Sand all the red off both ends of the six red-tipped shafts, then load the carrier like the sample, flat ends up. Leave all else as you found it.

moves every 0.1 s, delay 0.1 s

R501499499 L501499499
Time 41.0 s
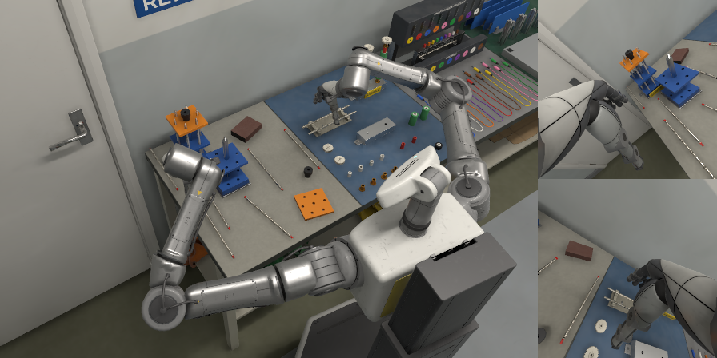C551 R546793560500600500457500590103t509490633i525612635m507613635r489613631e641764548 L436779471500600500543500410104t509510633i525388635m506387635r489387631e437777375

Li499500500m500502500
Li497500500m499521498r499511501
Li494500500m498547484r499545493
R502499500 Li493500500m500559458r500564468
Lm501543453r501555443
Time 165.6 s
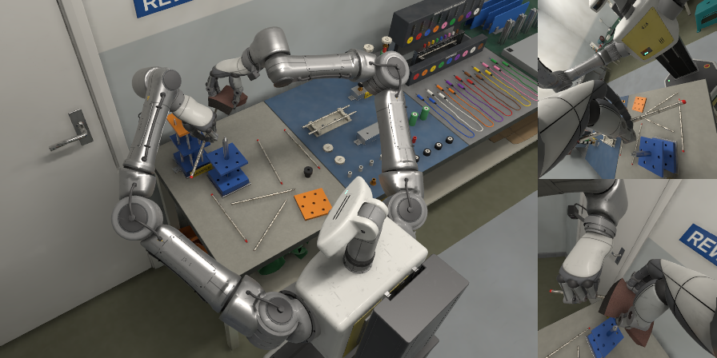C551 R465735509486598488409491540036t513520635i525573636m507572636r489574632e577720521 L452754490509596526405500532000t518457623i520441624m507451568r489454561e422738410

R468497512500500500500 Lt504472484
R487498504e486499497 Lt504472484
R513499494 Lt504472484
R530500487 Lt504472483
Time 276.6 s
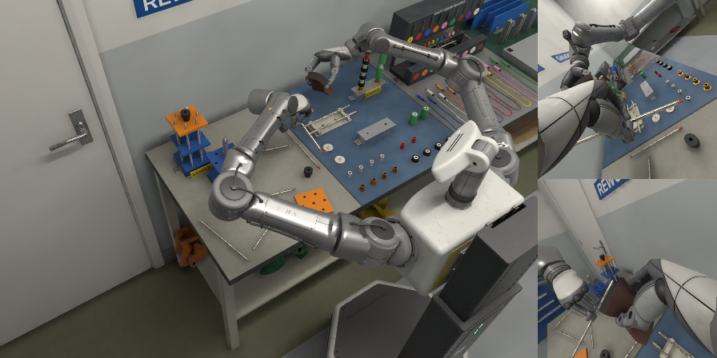C551 R536770570464562430411500545035t513520635i525573636m507571636r489578632e661765576 L523788541512597523425524438000t518457623i519441624m507452568r489453560e474747433

L502497498500482495500t503472484
Lt503472484
Lt503472484
Lt503472484
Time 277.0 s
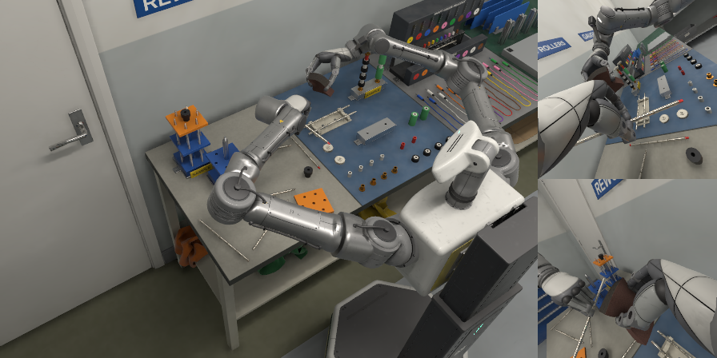C551 R537772572464561429411500545035t513520635i525573636m507571636r489578632e661767576 L523788541513596525443527422000t518457623i519441624m507452568r489453560e475740426

Lt503472484
Lt503472484
R502498498 Lt503472484
Lt503472484
Lt503472484
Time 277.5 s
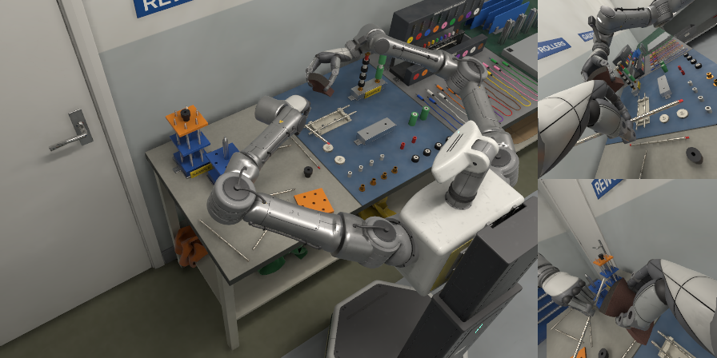C551 R537772571464561429411500545035t513520635i525573636m507571636r489578632e662766576 L523788541513596525443528422000t518457623i519441624m507452568r489453560e475740426

Lt503472484
Lt503472484
L501499499499498500500t503472484
R502503501499500501500 L500499500498487497500t503472484
R503507502 L500499499497475494500t503472484
R503510503499500501500 L503499498496468492500t503472484e499502496
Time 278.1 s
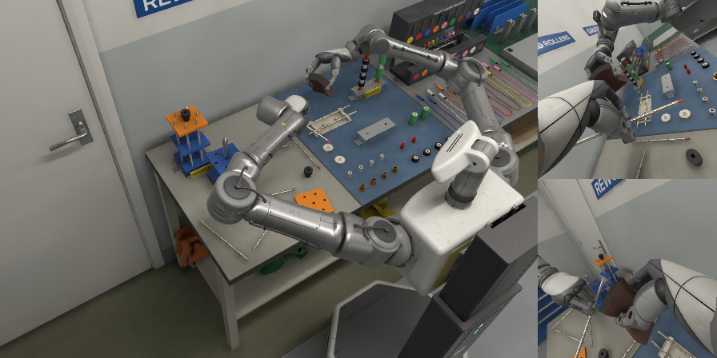C551 R537773572464560429411500545035t513520635i525573636m507571636r489578632e662767576 L522788541512596524453527416000t518457623i519441624m507452568r489453560e476738426

R502512502499500501500 L503499498495464491500t503472484
R501513502498500501500 L501500499496460489500t503472484
R501514501 L501499500496457489500t503472484
R502514500498500501500 L502499500495456489500t503472484
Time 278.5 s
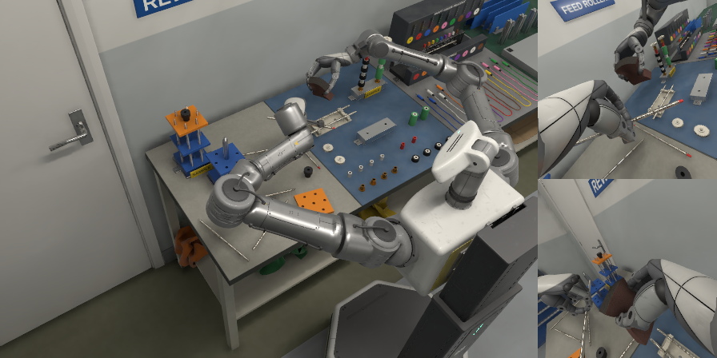C551 R538779573463558428411500545035t513520635i525573636m507571636r489578632e663772576 L523788541513596524513523404000t518457623i519441624m507452568r489453560e475741426

R502513499 L502498500495456489500t503472484
R502513500498500501500 L502498500494457490500t503472484e511489536
R501512500 L502499499494458490500t503472484
R501511500499500501500 L501499499494462491500t503472484
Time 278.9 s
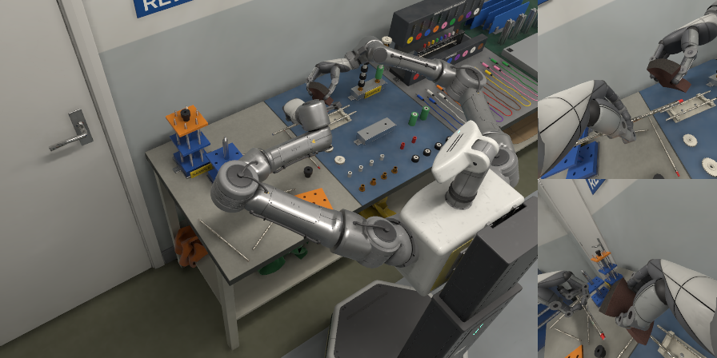C551 R538784573463556426411500545035t513520635i525573636m507571636r489578632e663775576 L523788541513596525563512423000t518457623i519441624m507452568r489453560e477740435

R501509500499500501500 L501499499495469493500t503472484e515486530
R500507498499499500500 L501499499496477495500t503472484
R496508492499497499500 L501499498497487498500t503472484
R489510488499494499500 Lt503472484
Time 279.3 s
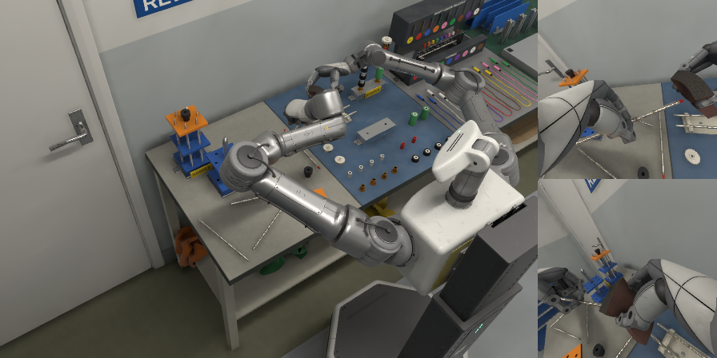C551 R538788572464555425410501544035t513520635i525573636m507571636r489578632e663779576 L523788541512596525589500455000t518457623i519441624m507452568r489453560e483734448

R476509492499492499500e464506498 Lt503472484
R475506497499493499500 Lt503472484
R496502494 Lt503472484
R520499489500499500500 Lt503472483
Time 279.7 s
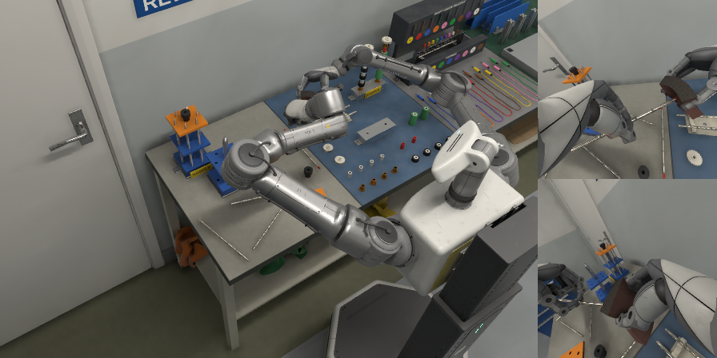C551 R531792570472554421406503535036t513519635i525572636m507571636r489578632e653781575 L522788541512596524590500456000t518457623i519441624m507452568r489453560e483734448

R534498487 Lt503472483
R527498489 Lt503472483
R502500498 Lt503472484
R479500507 Lt503472484
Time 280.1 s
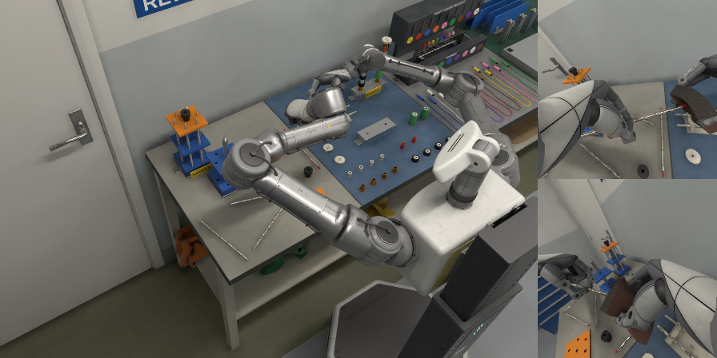C551 R541791566471554421407502536036t513520635i525573636m507571636r489578632e663781576 L524788541512596524589500455000t518457623i520441624m507452568r489453560e483734448

R467500511 Lt503472484
R474499508 Lt503472484
R499499499 Lt502472483
R522497491e521497502 Lt503472483
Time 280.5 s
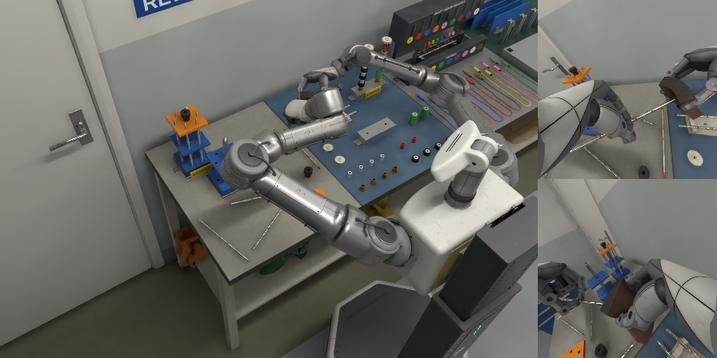C551 R530792570472554420406503535036t513519635i525572636m507571636r489578632e652782575 L522788541512596524590500456000t518457623i519441624m507452568r489453560e483734448

R533497487 Lt503472483
R526498489 Lt503472483
R502501498 Lt503472483
R479500507 Lt503472484
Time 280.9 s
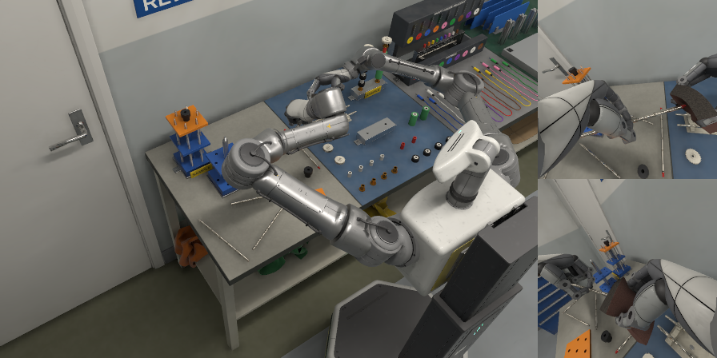C551 R541791566471554421407502536036t513520635i525573636m507571636r489578632e663781576 L524788541512596524589500455000t518457623i520441624m507452568r489453560e483733448

R467501510 Lt503472484
R474500508 Lt503472484
R499498499501503500500 Lt502472483
R522497491502507501500 Lt502472483
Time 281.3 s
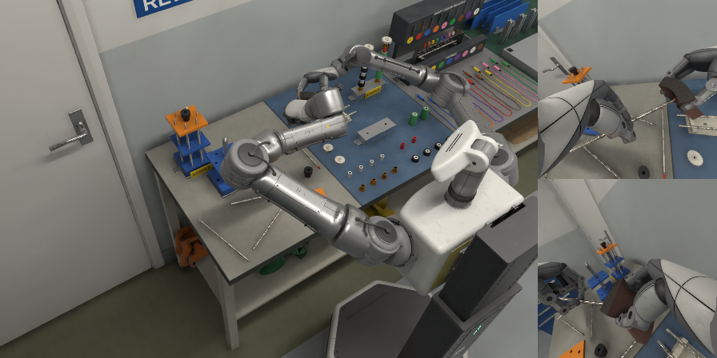C551 R531792570471554421407503536036t513519635i525572636m507571636r489578632e653781575 L522788541512596524590500456000t518457623i519441624m507452568r489453560e483733448

R535498485502510502500e550493502 L504498499501501500500t502472483
R528499486501510502500 Lt503472483
R504499497500510502500 Lt503472484
R482500508500509502500 Lt503472484
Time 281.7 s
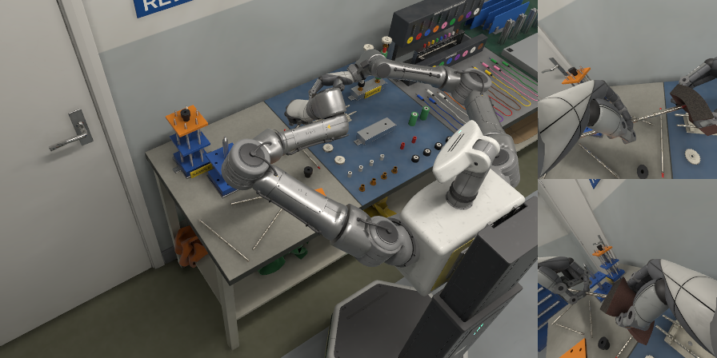C551 R541791566460555426412500547035t513520635i525573636m507571636r489578632e669778576 L524788541512596525589501455000t518457623i520441624m507452568r489453560e483734448

R471500515500507502500 Lt503472484
R477499513500504501500 Lt502472484
R499498500 Lt502472483
R519498487 Lt502472483
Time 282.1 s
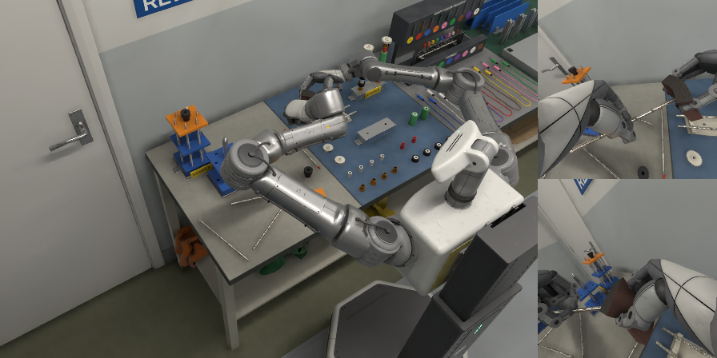C551 R532791571453554430416498554036t513519635i525572636m507571636r489578632e664778576 L523788541512596525590500455000t518457623i519441624m507452568r489453560e483734448

R529499480e530494499 Lt502472483
R523500484 L502498499500500500500t502472483e500501502
R502500498e498502500 Lt502472483
R481498511e476506502 L499498500t503472484
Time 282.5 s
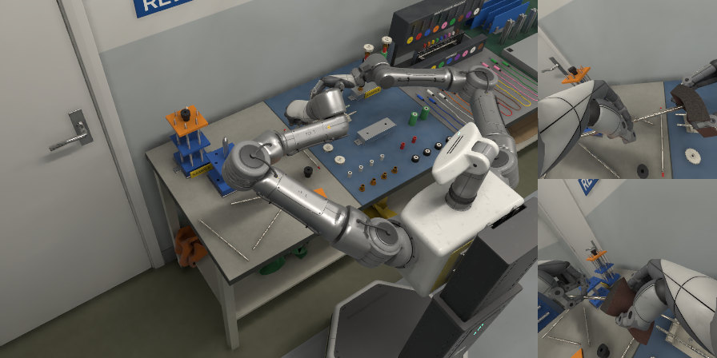C551 R540791566453554430416498555035t513520635i525573636m507571636r489578632e673775575 L524787541512596525589500455000t518457623i520441624m507452568r489453560e483735448

R471502517 Lt503472484
R477499514 Lt502472484
R499497499 Lt502472483
R520498486 Lt502472483
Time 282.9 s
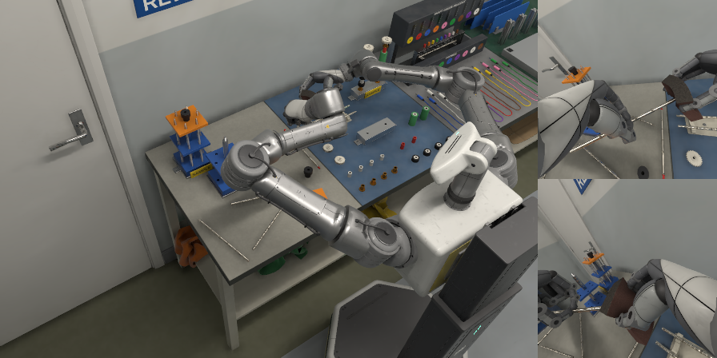C551 R532791571454554430416498554036t513519635i525572636m507571636r489578632e664777576 L523788541512596525590500456000t518457623i519441624m507452568r489453560e483734448

R529499480 Lt502472483
R523500484 Lt502472483
R501500498 Lt502472484
R486498511500499499500 Lt502472484
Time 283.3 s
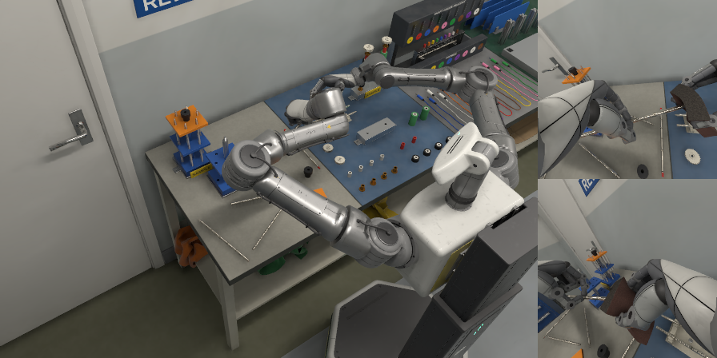C551 R540791566453554430416498555035t513520635i525573636m507571636r489578632e673776575 L524788541512596525589500455000t518457623i520441624m507452568r489453560e483734448

R489493517500496499500 Lt502472484
R501488518500494498500 Lt502472484
R508487515500493498500 Lt502472484
R506489510500493499500e488500500 Lt502472484
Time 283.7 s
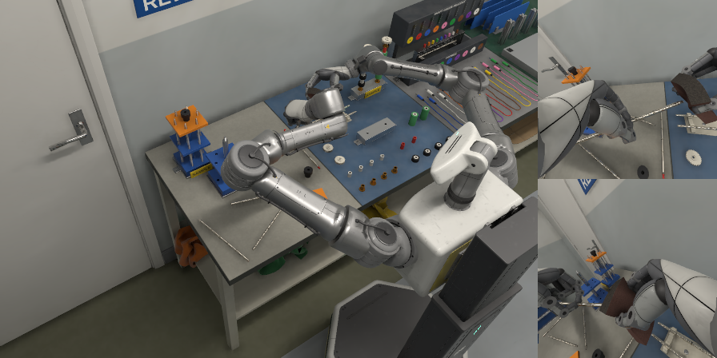C551 R538789573458555427413500550035t513520635i525573636m507571636r489578632e667777576 L523788541512596525589500455000t518457623i519441624m507452568r489453560e483735448

R502494505e491499500 Lt502472484
Lt502472484
Lt502472484
Lt502472484
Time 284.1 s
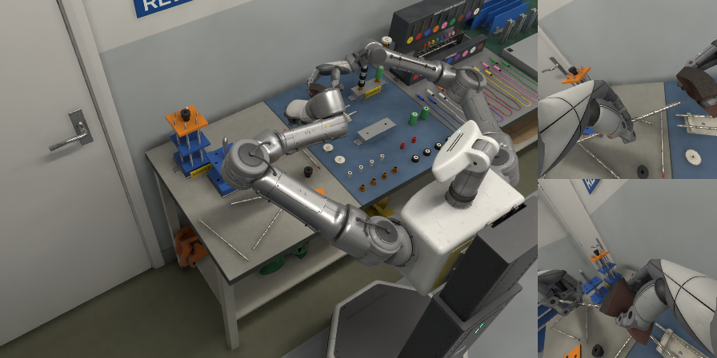C551 R539787575462555425411500545035t513520635i525573636m507571636r489578632e664777576 L523788541512596525589500455000t518457623i519441624m507452568r489453560e483734448

Lt502472484
Lt502472484
Lt502472484
Lt502472484
Lt502472484
Lt502472484
Lt502472484
L500499499t502472484
R507500503 L496509496500502500500t502472484
R517500510 L490524492500505500500t502472484
R525499515 L485539488500507499500t502472484
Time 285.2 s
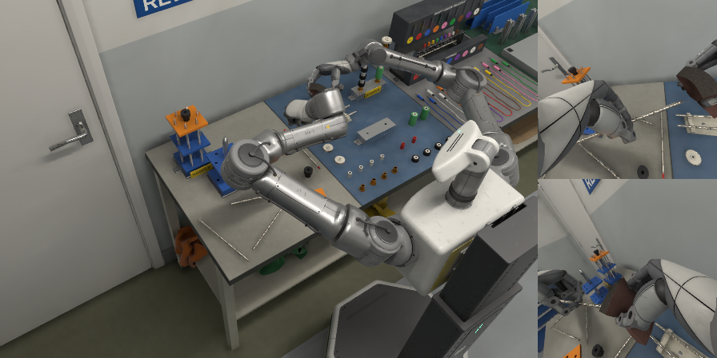C551 R539787575462555425411500545035t513520635i525573636m507571636r489578632e665777576 L523789541512596525589500455000t518457623i519441624m507452568r489453560e482735447

R526498515 L482547487501508499500t502472484e482532479
R519499510 L480552485501509500500t502472483e482533475
R509499505 L479552485501510500500t502472483
L479553485501510499500t502472484
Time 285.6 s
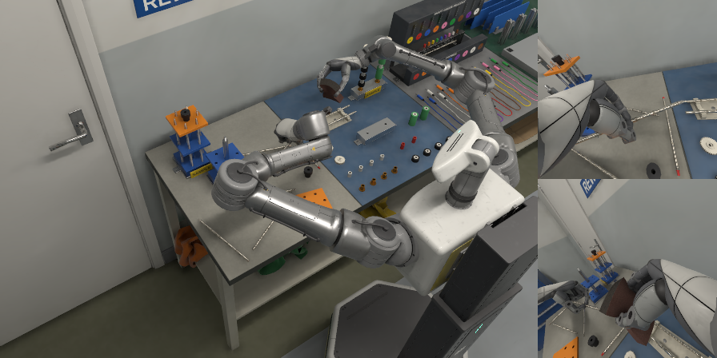C551 R549787581462555426411500546035t513520635i525573636m507571636r489578632e672778576 L516807536515596523583500445000t518457623i519441624m507452568r489453560e476746439

L480553485501509499500t502472484
R500499498 L485549488501507500500t502472484e492530483
L492543493501504500500t502472483
L497533497t502472483
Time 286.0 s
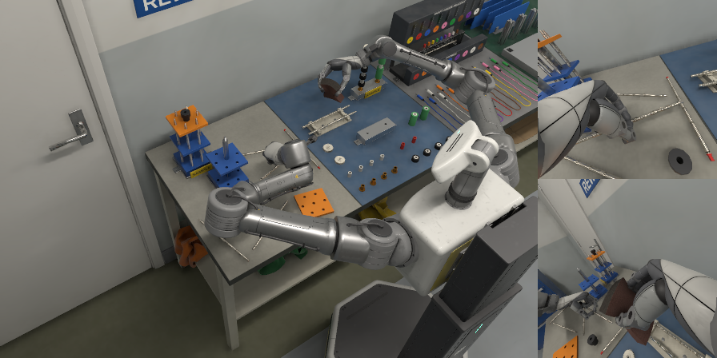C551 R549787581462555425411500546035t513520635i525573636m507571636r489578632e672778575 L508831530519596522575500434000t518457623i519441624m507452568r489453560e470762429

L500525499t502472484
L500513500t502472484
L501505499t502472484
Lt502472484
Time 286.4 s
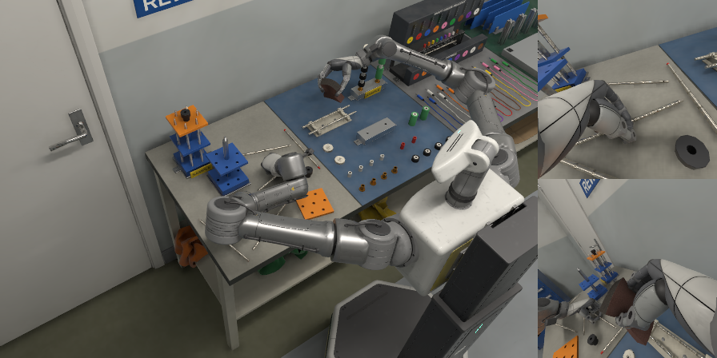C551 R549787582462555425411500546035t513520635i525573636m507571636r489578632e672778575 L507840530519596522575500434000t518457623i519441624m507452568r489453560e470768429

Lt502472484
Lt501475486i505524483
Lt500488495i502512494
Lt500501500i500500501
Li500499500
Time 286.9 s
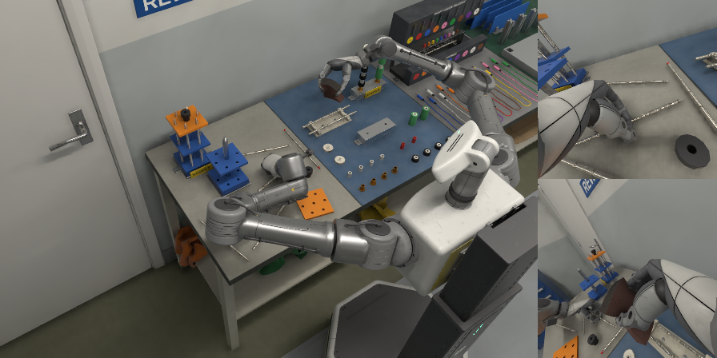C551 R549787582462555425411500546035t513520635i525573636m507571636r489578632e672778575 L507840530519596522575500434000t518457623i519441624m507452568r489453560e470768429

Lt500501500
Lt500501500i500498500
Lt500502500i500498500
Lt499507500i499494500m500501502r500501502
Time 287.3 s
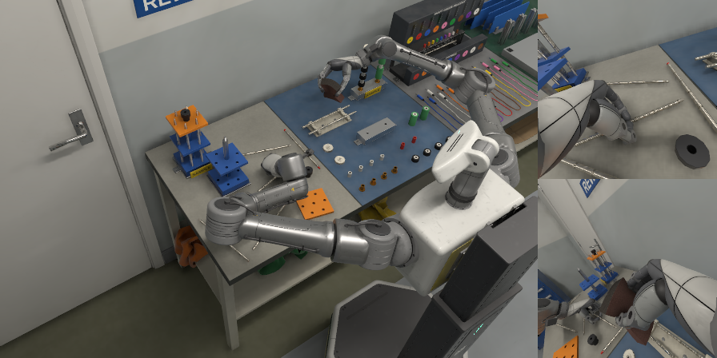C551 R549787582462555425411500546035t513520635i525573636m507571636r489578632e672778575 L507840530519596522575500434000t518459623i519439624m507452568r489453560e470768429

Lt498510499i498490499m500501506r500501505
Lt499510499m500500506r500501507
Lt499507499i500496500m500500507r500501506
Lt500501500i500501500m500500506r500501505
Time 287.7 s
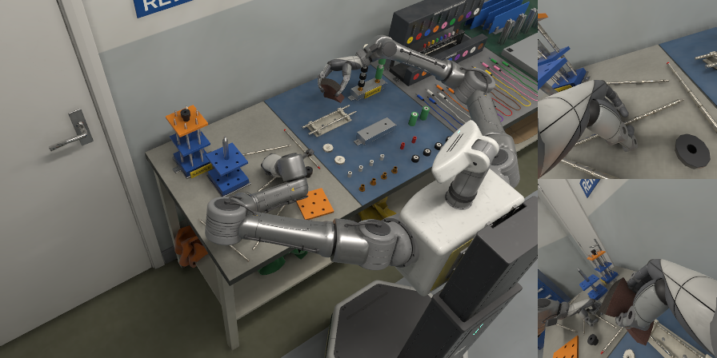C551 R549787582462555425411500546035t513520635i525573636m507571636r489578632e672778576 L507840530519596522575500434011t517468622i518430623m507452574r489455565e470768429

Lt500498500m500501505r500502504
Lm500500502r500501503
Lm500500502r500501502
hold
R501499499
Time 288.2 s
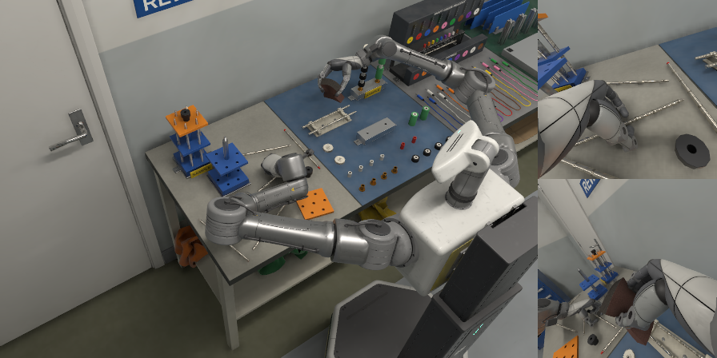C551 R549787582462555425411500546035t513520635i525573636m507571636r489578632e672778575 L507840530519596522575500434009t517468622i518431623m507453580r489457571e470768429

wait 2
L501487501500503500500
L503476504500507500500
L505478507500513501500
L507490509499517501500e501488502
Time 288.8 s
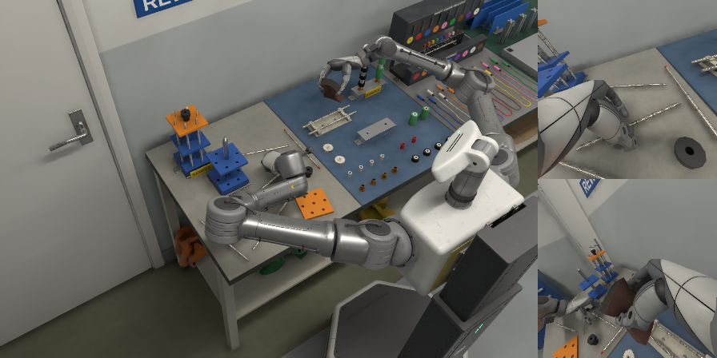C551 R549787582462555425411500546035t513520635i525573636m507571636r489578632e672778575 L508836531520596521572500431009t517468622i518431623m507453580r489457571e470765428

L507497511499519501500e502490506
L507498511500520500500
L508498511500520500500
L507498511500520501500
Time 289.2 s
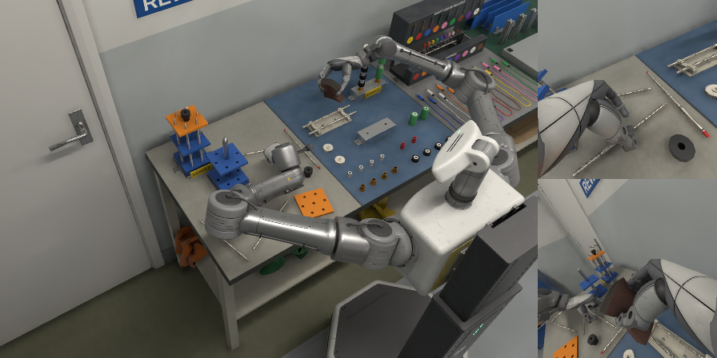C551 R549787582462555425411500546035t513520635i525573636m507571636r489578632e672778575 L511834535524596514552500415009t517468622i518431623m507453580r489457571e471761430

L508498511500520501500
L508498511500519501500
L508498511500519501500
L508499511500520501500
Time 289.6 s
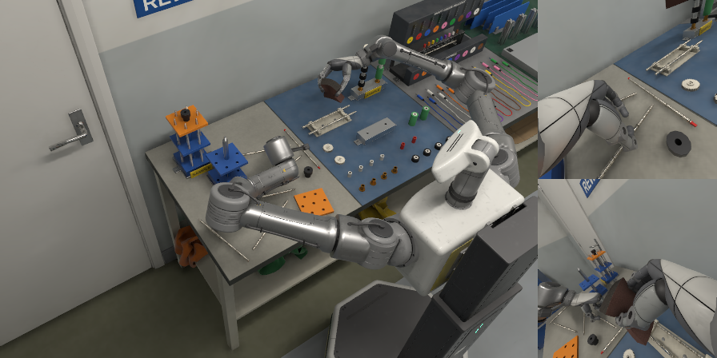C551 R549787582462555425411500546035t513520635i525573636m507571636r489578632e672778575 L514833539526596507526500403009t517468622i518431623m507453580r489457571e472757434

L508499511500520501500e511477524
L508499511500520501500
L508498511500519501500
L508498511500519501500
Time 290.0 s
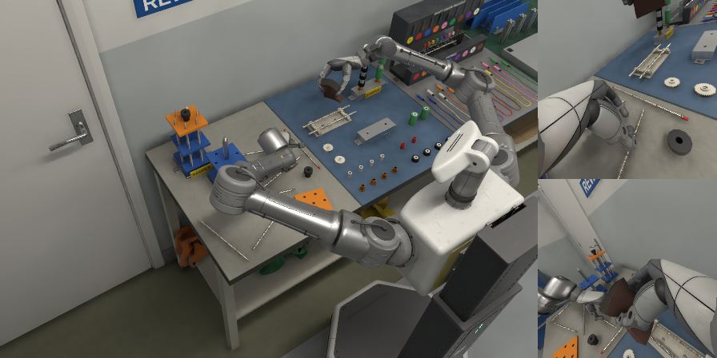C551 R549787582462555425411500546035t513520635i525573636m507571636r489578632e672778575 L517833545525597498494500400009t517468622i518431623m507453580r489457571e478746445

L508498511501519501500
L509499510500520501500
L509499509500520501500
L509499509500520501500
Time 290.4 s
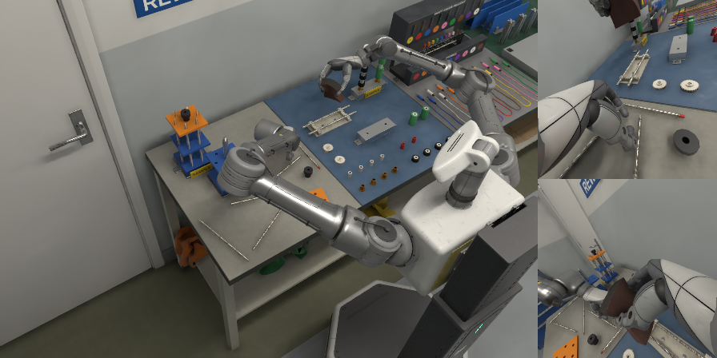C551 R549787582462555425411500546035t513520635i525573636m507571636r489578632e672778575 L519833549523597493471500404009t517467622i518431623m507453580r489457571e480746451

L509498510501520501500
L510499510501520501500
L509499510501520501500
L509499510500520501500
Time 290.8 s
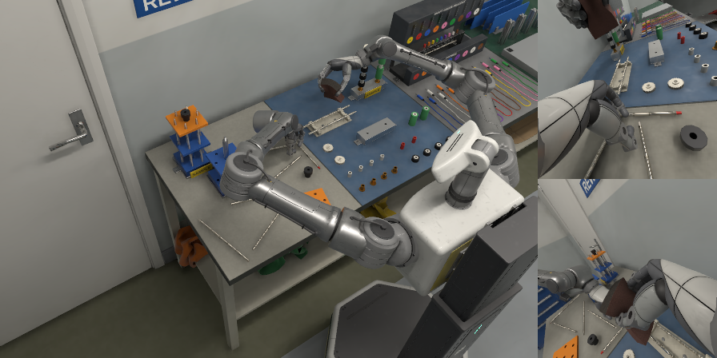C551 R549787582462555425411500546035t513520635i525573636m507571636r489578632e672778575 L523833554519597487442500418009t517467622i518431623m507453580r489457571e481759460

L508499511500520501500e514518527
L508499511501519501500e516515530
L508499509501517500500e516512526
L507499506501514500500
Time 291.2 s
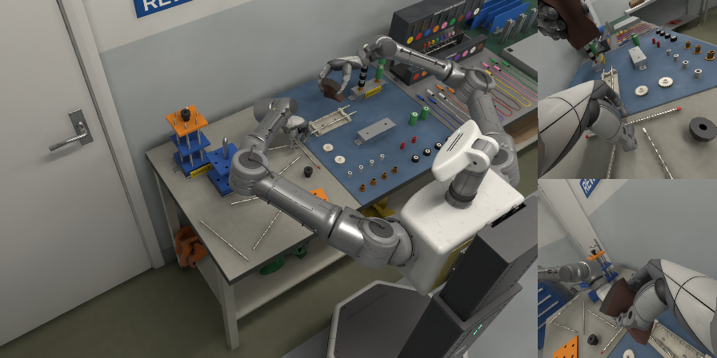C551 R549787582462555425411500546035t513520635i525573636m507571636r489578632e672778575 L526833558514598484424500435009t517467622i518431623m507453580r489457571e485764468

L504498503500509501500
hold
L500499499
hold
